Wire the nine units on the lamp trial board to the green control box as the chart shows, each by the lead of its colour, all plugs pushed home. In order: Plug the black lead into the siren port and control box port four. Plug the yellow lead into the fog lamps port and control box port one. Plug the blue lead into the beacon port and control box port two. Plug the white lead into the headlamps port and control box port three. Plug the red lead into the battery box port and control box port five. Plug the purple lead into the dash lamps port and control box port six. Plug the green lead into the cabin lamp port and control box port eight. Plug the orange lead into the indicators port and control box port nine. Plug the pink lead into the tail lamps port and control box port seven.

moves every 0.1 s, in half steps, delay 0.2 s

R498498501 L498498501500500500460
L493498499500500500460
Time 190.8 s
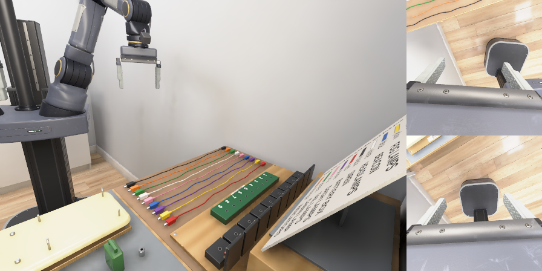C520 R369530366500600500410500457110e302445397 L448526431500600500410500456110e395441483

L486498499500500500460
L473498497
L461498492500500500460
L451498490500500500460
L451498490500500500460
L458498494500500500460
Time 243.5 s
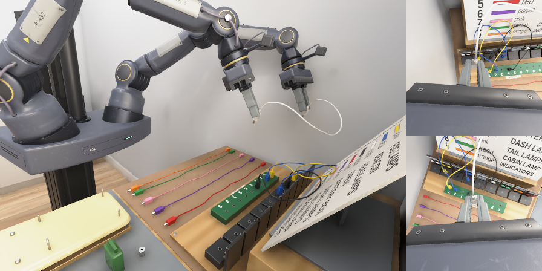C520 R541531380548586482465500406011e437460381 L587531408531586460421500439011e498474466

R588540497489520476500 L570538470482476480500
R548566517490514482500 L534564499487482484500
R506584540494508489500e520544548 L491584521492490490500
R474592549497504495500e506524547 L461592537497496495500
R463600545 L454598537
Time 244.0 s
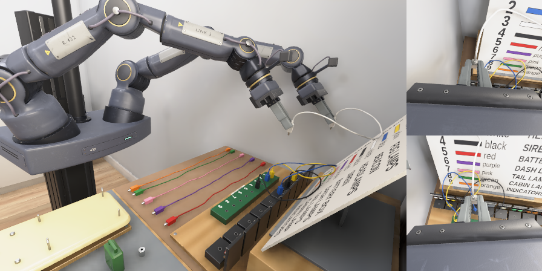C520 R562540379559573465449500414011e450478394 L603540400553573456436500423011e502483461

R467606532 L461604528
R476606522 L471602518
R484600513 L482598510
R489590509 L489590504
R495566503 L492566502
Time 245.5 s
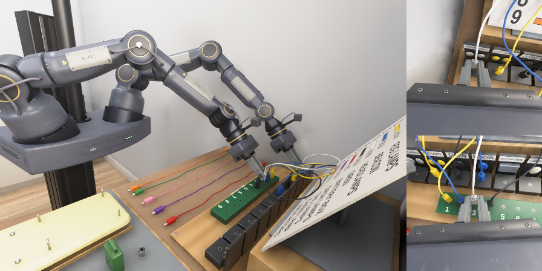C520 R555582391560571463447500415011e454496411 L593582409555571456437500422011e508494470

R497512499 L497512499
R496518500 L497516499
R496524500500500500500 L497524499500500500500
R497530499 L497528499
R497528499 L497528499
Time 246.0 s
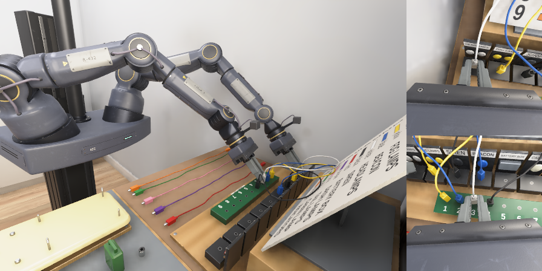C520 R555585390560570463447500415011e455498411 L593584409555570456437500422011e508496470

hold
hold
hold
R497510499 L497508499
R497502499502500504510 L497502499502500504510
R497500499502500504505 L497500499502500504505
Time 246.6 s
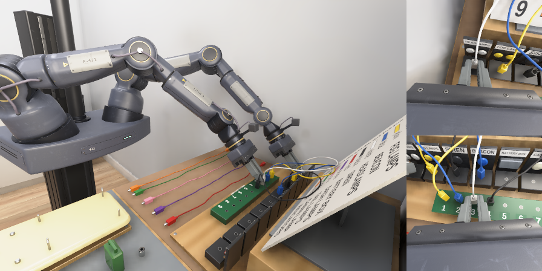C520 R555586390561569462447500415011e455500412 L593586409556569455437500422011e509498470

hold
hold
hold
hold
R496496500 L496496500
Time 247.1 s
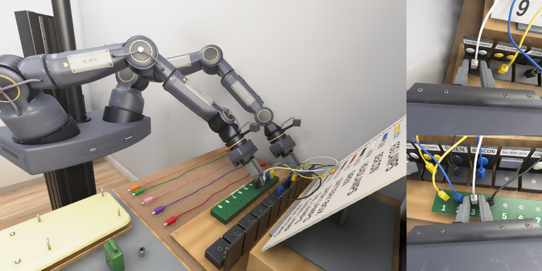C520 R555587390560571462447500415016e455499412 L594586409555571456437500422021e509497470

R492496502 L493496504
R487494505 L488494507
R482490508 L483488511
R477480513 L480480513
R471464509504496503500 L474464515503504501500
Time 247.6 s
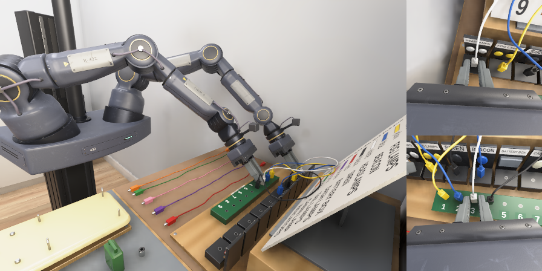C520 R554586391560571462447500415016e455498412 L593586410555571456437500422016e508496471

R466450505504492507500 L467450511506510506500
R462450489508486514500 L464448501511518512500
R462458480512482521500 L464456493516524516500
R463464470512478525500 L467462491520528519500
R464468472510476526500 L475468496521528518500
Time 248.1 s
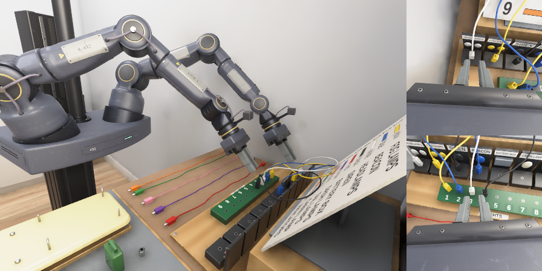C520 R546577393558575468452500412016e450485410 L586577413549575455432500426016e505486475

R464470472509476525500 L480470502521528518500
R465472469510476526500 L482474505523528517500
R465476469508476527500 L485476506522528515500
R466480471507478526500 L488480507523528512500
R464482472506476527500 L488482511525530512500
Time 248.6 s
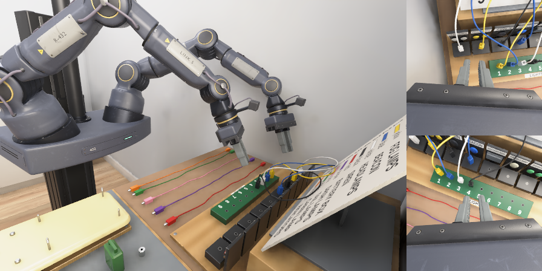C520 R537569386545588486471500404016e447472382 L580569413525589461416500446016e504483472

R464482472506476527500 L488482511525528512500
R464486472504476528500 L485486510526528511500
R462490473501478527500 L485490510525528509500
R462492473499478528500 L486492512526528506500
R462494473499478528500 L489494513526528506500
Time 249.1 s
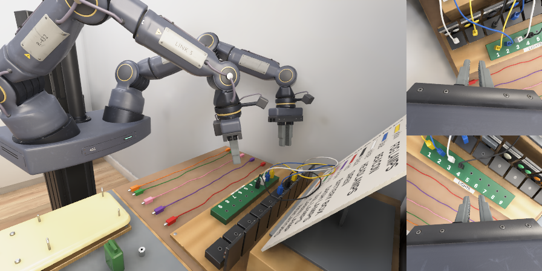C520 R529565378524597498492500400016e445473366 L577564415508597477405500469016e505488464

R462498473499476528500 L487496514527528503500
R462500473497476527500 L486500512527528503500
R461502476496478525500 L485500515528528501500
R459504475494478526500 L486504517528528501500
R460508474494478526500 L487506518527528499500
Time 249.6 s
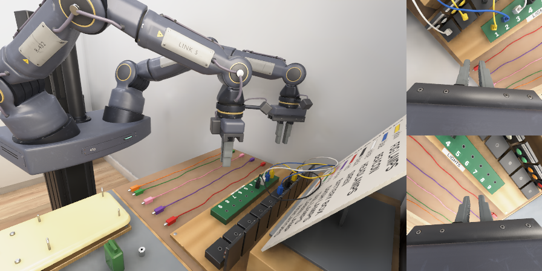C520 R519564371500600500513500401016e446477361 L575564419500600500400500494016e505493454

R461508476492476527500 L490508519528528496500
R460512474491476525500 L491510521527528494500
R460514477490478524500 L492512523527528494500
R459516475488478525500 L492514527526528493500
R460518477488476525500 L494516526527528492500
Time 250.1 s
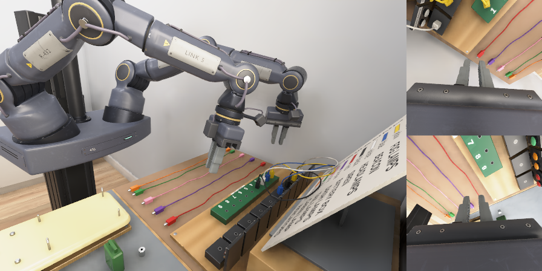C520 R510566365477597492534500406016e449482362 L573566423505597524402500520016e503492448

R460520477486476524500 L497518527526528490500
R460524477486476524500e514524508 L496522525525528488500e492488493
R460526477485478522500 L495526528523528487500
R460532477485478522500 L492532523523528487500
R460538477484476520500 L488536520522528486500
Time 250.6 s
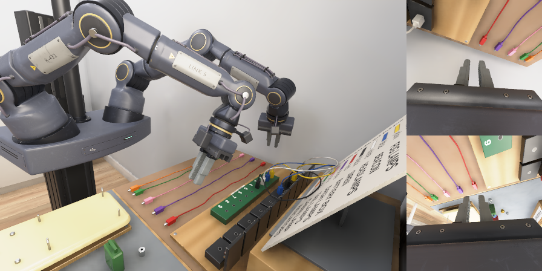C520 R500571359460588475553500415016e452486365 L572571430521588543410500544016e500487446

R462544477484478520500 L487542518521528484500
R466552480485480518500 L487550514519524485500
R471556484486484512500 L490556510517520489500
R481550490490488508500 L492550507510512492500
R491536496 L495534503504506495500
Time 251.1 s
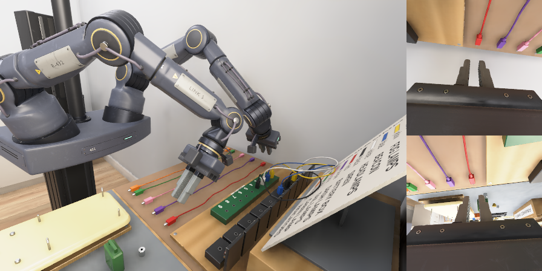C520 R489584353451574453570500428016e456494369 L570583436545573551425500566016e497487438

R495520498498498501500 L496520500
R497506499
hold
hold
hold
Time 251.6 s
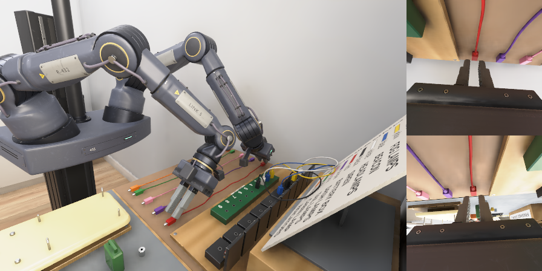C520 R488590352451571449572500431016e457498371 L569590436549570551428500569016e497490436

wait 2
R500500500 L498500501
R500504500 L498504501
R498510501 L496508502
R497510499 L497510499
R497510499 L497510499
R497510499 L497510499
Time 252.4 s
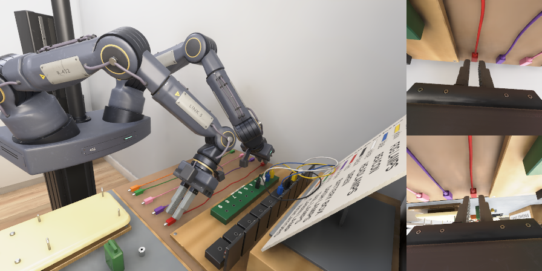C520 R488592352451571449572500431016e458499371 L569591437549571551428500569016e497491436

R497512499 L498510501
R497510499 L498508501
L498504501
hold
R498500501500500500484 L497500499500500500484
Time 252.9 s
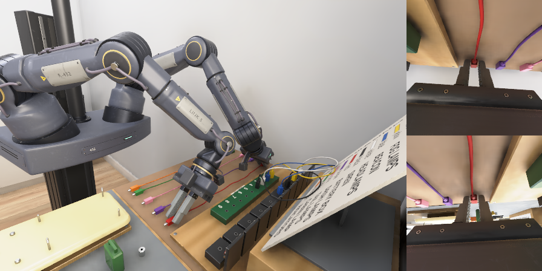C520 R488595352451571449572500431016e458501371 L569594437549571551428500569016e498493435

hold
hold
hold
hold
R499500498
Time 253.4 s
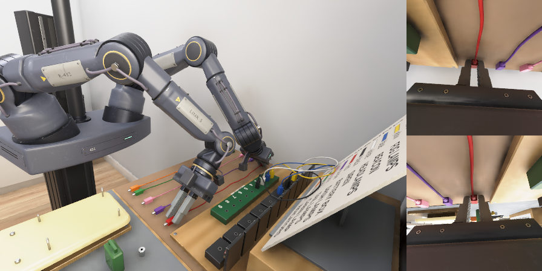C520 R488595352451570449572500431011e458501371 L569594437549570551428500569011e498493435

hold
hold
R499486498 L497486499498500501500
R500468500503502496500 L496468497496498502500
R505442504506506494500 L493442492495492503500
R508424507510510492500 L488424486492486507500
